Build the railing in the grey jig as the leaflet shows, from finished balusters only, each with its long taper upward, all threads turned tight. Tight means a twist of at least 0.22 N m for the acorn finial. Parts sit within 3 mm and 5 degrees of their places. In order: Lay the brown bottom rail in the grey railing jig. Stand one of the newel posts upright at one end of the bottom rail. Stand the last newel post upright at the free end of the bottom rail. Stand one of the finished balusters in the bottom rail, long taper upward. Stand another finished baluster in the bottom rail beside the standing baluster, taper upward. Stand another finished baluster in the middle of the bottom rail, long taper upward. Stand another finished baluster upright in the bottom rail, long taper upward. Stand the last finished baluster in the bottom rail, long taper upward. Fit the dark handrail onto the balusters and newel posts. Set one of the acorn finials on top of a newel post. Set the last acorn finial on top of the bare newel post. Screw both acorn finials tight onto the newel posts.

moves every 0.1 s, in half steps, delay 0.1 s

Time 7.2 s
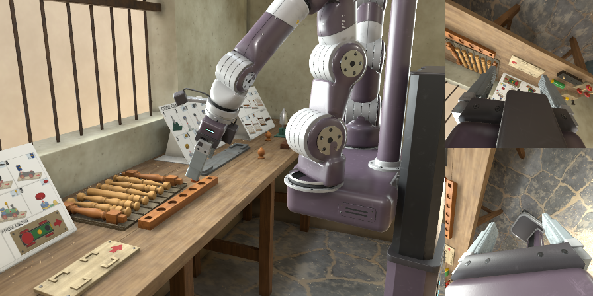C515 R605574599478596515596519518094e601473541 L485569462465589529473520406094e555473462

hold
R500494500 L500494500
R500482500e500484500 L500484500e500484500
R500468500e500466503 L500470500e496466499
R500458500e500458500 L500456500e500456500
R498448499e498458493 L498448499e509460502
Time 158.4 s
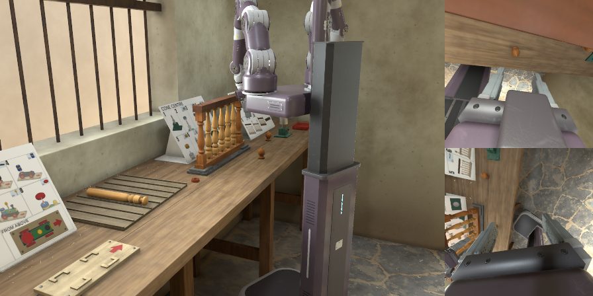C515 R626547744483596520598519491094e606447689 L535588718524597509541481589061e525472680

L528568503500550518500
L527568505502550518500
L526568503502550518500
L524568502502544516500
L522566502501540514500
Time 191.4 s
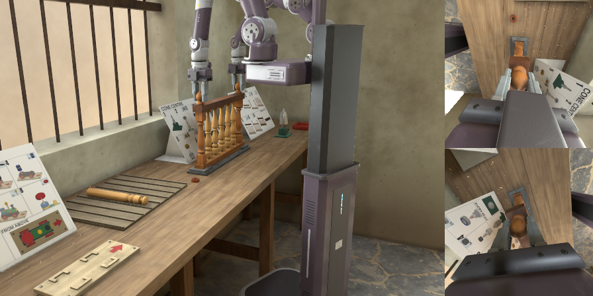C515 R522564760502600499573498432034e556455730 L476563670499600500422499562034e494439656

R500500500502616502500 L502498498500616500500
R500500500502616502500 L502498498500616500500
R502500502504616502500 L502498500500616500500
R502500502504614500500 L500498500500616502500
R502500502502616500500 L500498500500616502500
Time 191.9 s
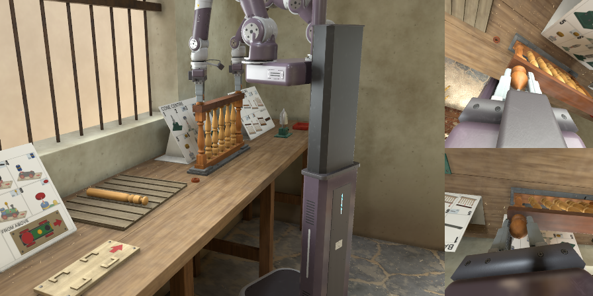C515 R521564760502600499472499404034e556455730 L476563670500600501521499598034e494440655

R502500502502614500500 L502498498498614500500
R502500500504616500500 L502498498498616500500
R504500500504614500500 L502498498498614502500
R504500500502614500500 L502498500498614502500
R504500500502616500500 L500498500498616502500
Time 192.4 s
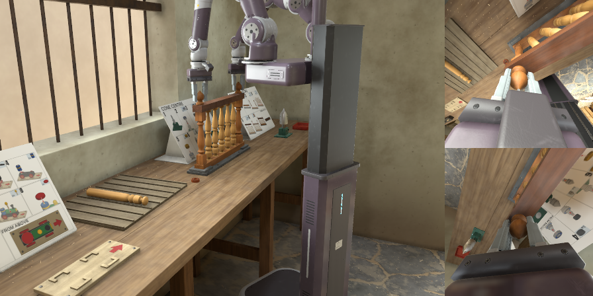C515 R521564760501600500402501482034e556455729 L476563670500600500597499525034e494440655

R502500500502616500500 L500498500500618502500
R502500500500614500500 L500498500500616502500
R504500500500614500500 L500498500500614502500
R504500500502616500500 L502498500500614502500
R504500500502616500500 L502498500500614502500
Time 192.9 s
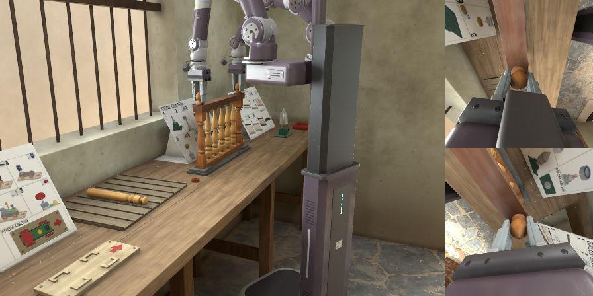C515 R521564760502600500440501580034e556455730 L476563670500600499564499424034e494440656

R502500500502614500500 L502498500500614502500
R502500500502614500500 L502498502500614500500
R504498500502592500500 L504498502500592500500
R504498500502546500500 L504498500500546500500
hold
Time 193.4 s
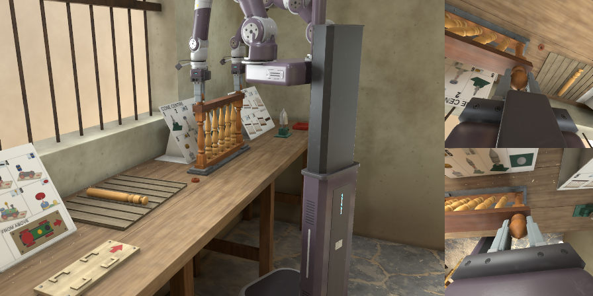C515 R521564760502600499539500592034e556455730 L476563670499600500467499405034e494439657

hold
R502498500502500500500
hold
R502498500502500500511 L502498500500500500511
hold
hold
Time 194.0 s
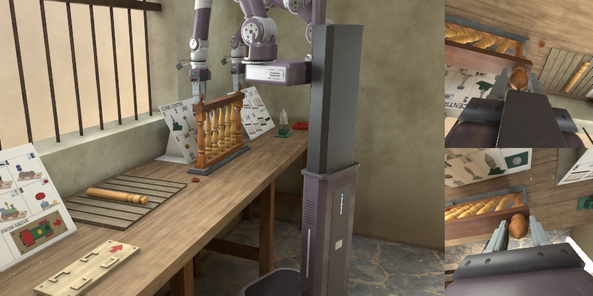C515 R521564760502600499544500590045e556455730 L476563670499600500462499407045e494439656

hold
R502500500500478500500 L504498498500478500500
R502500500500432500500 L504498498502432500500
R502498500500398500500 L502498498502398500500
R502498498500386500500 L502498498500386500500
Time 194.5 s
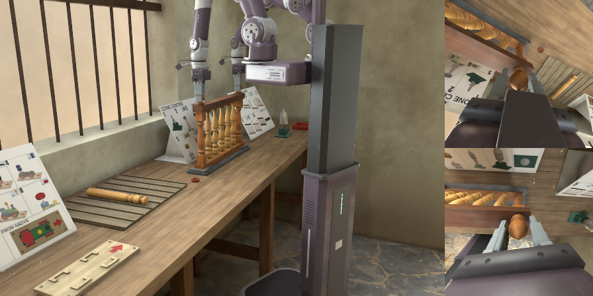C515 R521564760502600500511500599045e556455730 L476563670499600500496500400045e494439656

R502498498498386500500 L502500498500386500500
R502498500498382500500 L502500498500382500500
R502498500498384500500 L502498498500384500500
R502498500498386500500 L502498500500386500500
R502498498500386500500 L502498500500386500500
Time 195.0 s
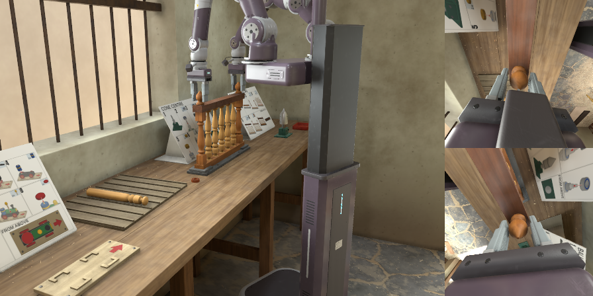C515 R521564760502600500416502554045e556455729 L476563670500600500588500452045e494440656

R502498498500384500500 L504498498502384500500
R502498498498384500500 L504498498502384502500
R502498500498386498500 L502498498500386500500
R502500500500384500500 L502498500500384500500
R502500498500386500500 L502498500502386500500
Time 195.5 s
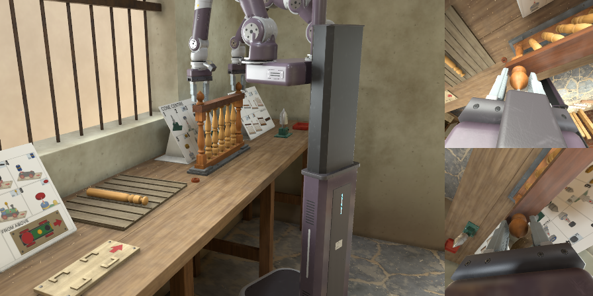C515 R521564760502600500414501448045e556455730 L476563670500600500582500557045e494440656

R504498498498386500500 L504498500502386500500
R504496498498386498500 L504498500500386500500
R502498498500386500500 L502498500500386500500
R502500498500386500500 L502498500502386500500
R504498500500386500500 L502498500502386500500
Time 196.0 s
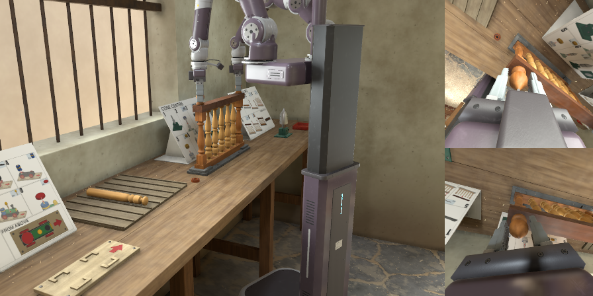C515 R521564760501600500508499400045e556455729 L476563670499600500485500599045e494439656

R504498500498386500500 L502498500502386500500
R502498498498386500500 L504500500502386500500
R502498498500384500500 L502500500500384500500
R504498500500384500500 L502498498500384500500
R504498500500384500500 L502498498500386500500
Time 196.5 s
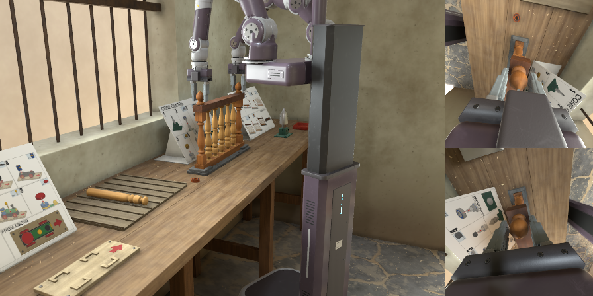C515 R521564760502600499592498462045e556455729 L476563670499600500405499532045e494440656

R502498500500384500500 L502498500500384500500
R502498500500384500500 L502498500502384502500
R502498500500408500493 L502498500502406502493
R504498498500454500500 L502498498500452500500
R502498498500488500493 L502498498500488500493
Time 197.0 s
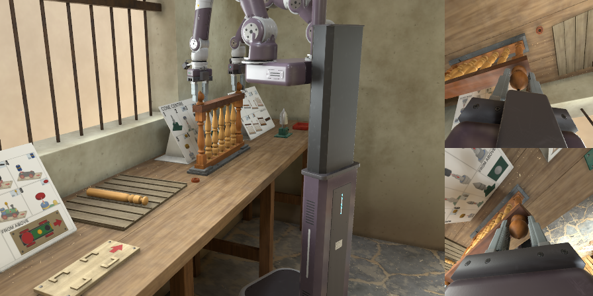C515 R522564760502600500584498554038e556455729 L476563670499600500420499440038e494440656

L502498500500500500500
R502500500500500500493 L502498500500502500493
hold
R504500498500524500493 L504498500500522500493
R502500498500570500504 L504498500500568500504
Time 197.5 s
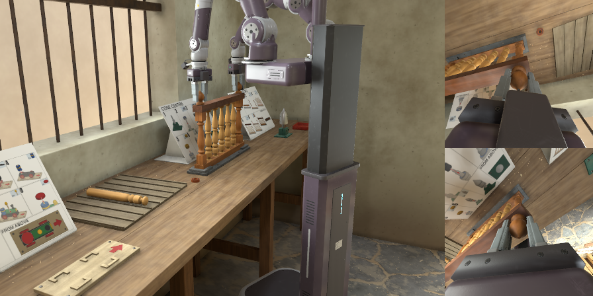C515 R521564760502600500584498554034e556455729 L476563670499600500420499440034e494440656

R502500500500602500500 L504498500498604500500
R502500500500614502500 L502498498498614500500
R502500498502614502500 L502498498500614500500
R502500498502616500500 L502498498500614500500
R502500500502614502500 L502498500500614502500
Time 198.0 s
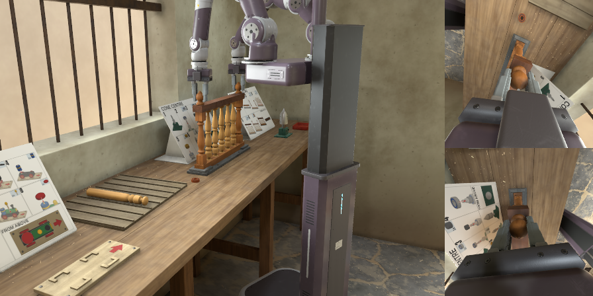C515 R522564760502600499592498460034e556455729 L476563670499600501406499534034e494440656

R502500500502616502500 L502498500500616502500
R500500500502616502500 L502498500500616502500
R500500500502614502500 L502498500500616500500
R500500502502616502500 L502498500500616500500
R502500502504616500500 L502498498500616500500
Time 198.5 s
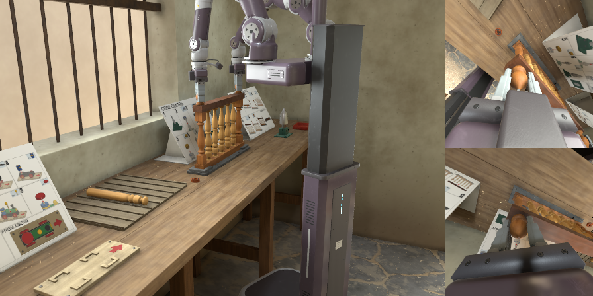C515 R521564760502600499505498400034e556455730 L476563670500600501489499599034e494440656

R502500502504616500500 L502498498500616502500
R502498502504614500500 L500498500498614502500
R502498500502614500500 L502498500498614500500
R502500500502616500500 L502498498498616500500
R504500500502616500500 L502498498498616502500
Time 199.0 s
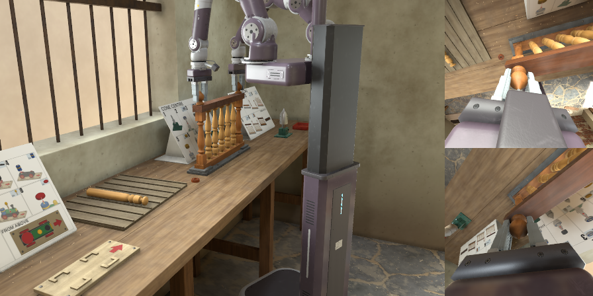C515 R521564760501600499413501451034e556455730 L476563670500600501584499555034e494440655

R504498500502614500500 L500498498498616502500
R504498500502616500500 L500498500500616502500
R504498500502616500500 L500498500500614502500
R504498500502614500500 L500498500500614502500
R502500500500614500500 L502498500500614502500
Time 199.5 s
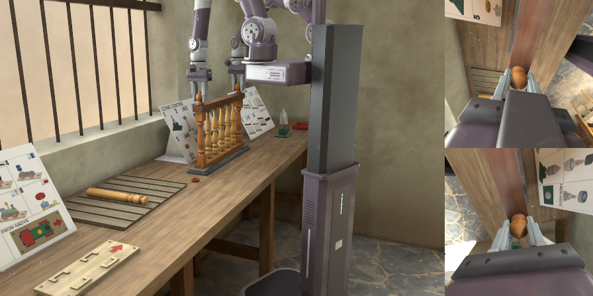C515 R521564760502600500418501557034e556455729 L476563670501600500586499449034e494440656

R502500500500614500500 L502498500500616502500
R504500498502614500500 L502498500500616502500
R504500498502616500500 L502498500500616502500
R502498500502616502500 L502498502500614500500
R502498500502594502500 L502498502500592500500
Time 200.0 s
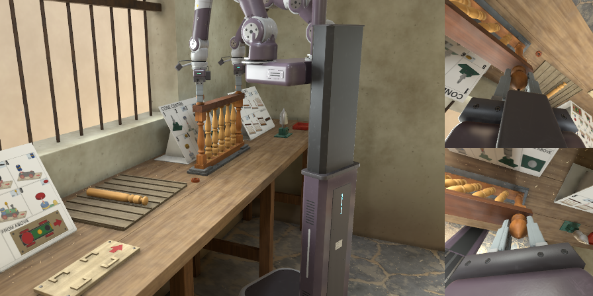C515 R522564760502600499513500599034e556456729 L476563670499600499493499400034e494440656

R502498500502546500500 L504498500500546500500
hold
R504498500502502500500
hold
hold
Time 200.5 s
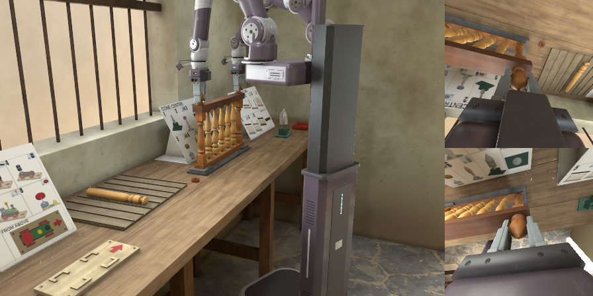C515 R522564760502600499544500590034e557455730 L476563670499600500462499407034e493439657

R502498500502500498511 L502498500500500500511
hold
hold
hold
R504500498500478500500 L504498498500478500500
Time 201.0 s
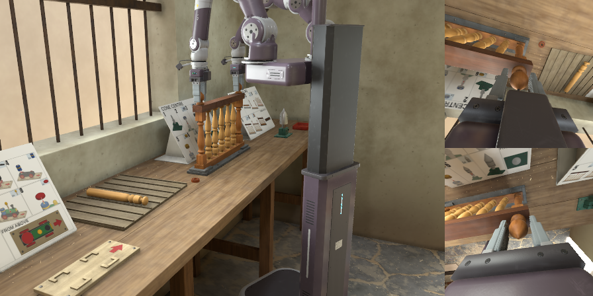C515 R521564760502600500544499590045e556456729 L476563670499600500462499407045e493439657

R502498500500430500500 L502498498502432500500
R502498500500396500500 L502500498502396500500
R502498500498388500500 L502500498500386500500
R502498498498386500500 L502498498500386500500
R502498500498384500500 L502498498500386500500
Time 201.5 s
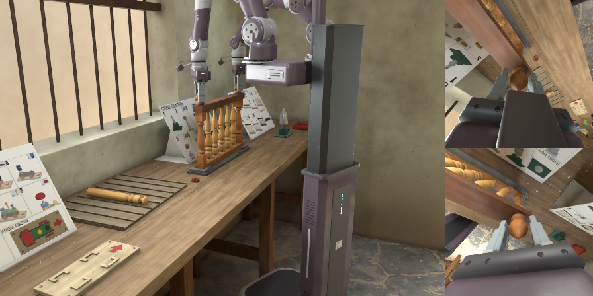C515 R522564760502600500467501594045e556455729 L476563670499600500540500408045e493440656

R502498500498386500500 L504498498500386500500
R502500500500386500500 L504498498502384500500
R502500498500384500500 L502498500502384500500
R502498498498384500500 L502498498500384500500
R502498498498384500500 L504498498500386500500
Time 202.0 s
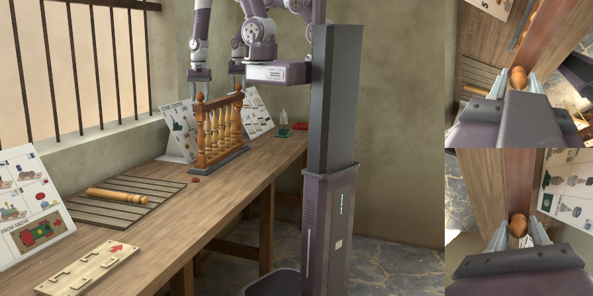C515 R521564760501600500401501513045e556455729 L476563670500600500600500495045e494440656

R502498500500386500500 L504498500500386500500
R502498498500384498500 L504498500502384500500
R502498498498386498500 L502498500502386500500
R502498498498386500500 L502498498502386500500
R502498498500386500500 L502498500500386500500
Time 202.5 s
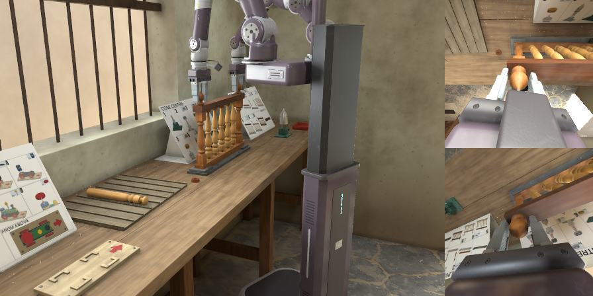C515 R521564760502600499445500417045e556456729 L476563670500600501550500587045e494440656

R504498498500386500500 L502498500500386500500
R504498500498384500500 L504500500502384500500
R502498500498384500500 L504500500502384500500
R502498498500384500500 L502498500502384500500
R504498498500386500500 L502498500500386500500
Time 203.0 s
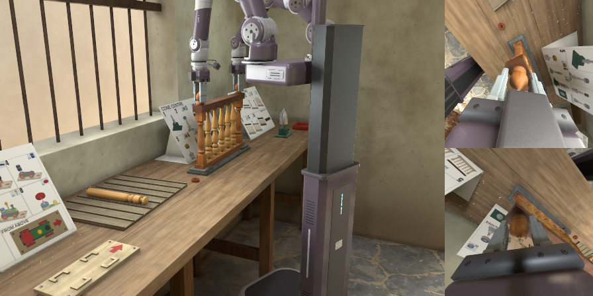C515 R521564760502600499550498413045e556455730 L476563670499600501444499583045e494440656

R504498500500386500500 L502498498500386500500
R502500500500384500500 L502498500502384500500
R502500500500386500500 L502498500502386500500
R504498500498386500500 L502498500500386500500
R504498500498384498500 L502498500500384500500
